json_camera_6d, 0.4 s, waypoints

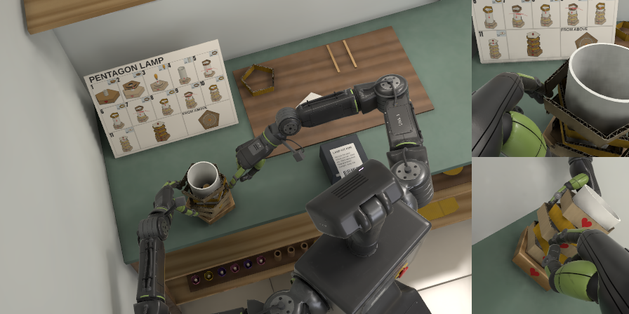R 33 55 1838, -16 57 81, -86 32 -40, 0, tips 33 78 95, 29 109 121, 6 40 65, -10 38 59, -22 38 54. L -141 124 1795, 58 11 80, 48 76 -45, 86, tips 15 4 124, 24 -98 126, 7 -97 125, -10 -40 66, -21 -39 60. Base. Camera 1740, -9 -46 -88
{"right": {"position": [0.033, 0.055, 1.838], "rotation": [0.482, 0.759, -0.438, -0.861, 0.316, -0.399], "gripper": 0.000, "thumb": [0.033, 0.078, 0.095], "index": [0.029, 0.109, 0.121], "middle": [0.006, 0.040, 0.065], "ring": [-0.010, 0.038, 0.059], "little": [-0.022, 0.038, 0.054]}, "left": {"position": [-0.141, 0.124, 1.795], "rotation": [0.658, -0.644, -0.391, 0.475, 0.758, -0.448], "gripper": 0.086, "thumb": [0.015, 0.004, 0.124], "index": [0.024, -0.098, 0.126], "middle": [0.007, -0.097, 0.125], "ring": [-0.010, -0.040, 0.066], "little": [-0.021, -0.039, 0.060]}, "base": [0.000, 0.000, 0.000]}

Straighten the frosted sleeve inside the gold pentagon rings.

{"right": {"position": [0.029, 0.057, 1.838], "rotation": [0.481, 0.759, -0.439, -0.861, 0.316, -0.398], "gripper": 0.000, "thumb": [0.033, 0.078, 0.095], "index": [0.029, 0.110, 0.121], "middle": [0.006, 0.040, 0.064], "ring": [-0.010, 0.038, 0.059], "little": [-0.021, 0.037, 0.055]}, "left": {"position": [-0.141, 0.123, 1.798], "rotation": [0.659, -0.643, -0.390, 0.475, 0.758, -0.447], "gripper": 0.074, "thumb": [0.015, -0.002, 0.124], "index": [0.024, -0.091, 0.126], "middle": [0.006, -0.090, 0.125], "ring": [-0.010, -0.040, 0.066], "little": [-0.021, -0.039, 0.060]}, "base": [0.000, 0.000, 0.000]}
